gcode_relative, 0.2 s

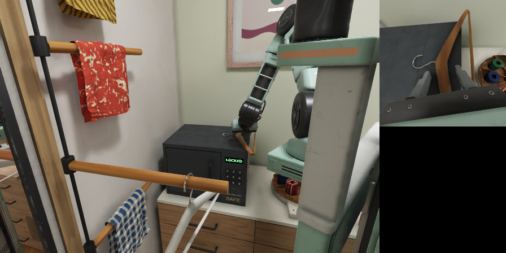R 641 -387 26, 52 -48 -71, -68 -73 0, 60. Camera 66 432 388, 73 -61 -30, -65 -76 -4

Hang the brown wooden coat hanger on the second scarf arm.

G91 G1 X1.9 Y-2.6 Z-4.9
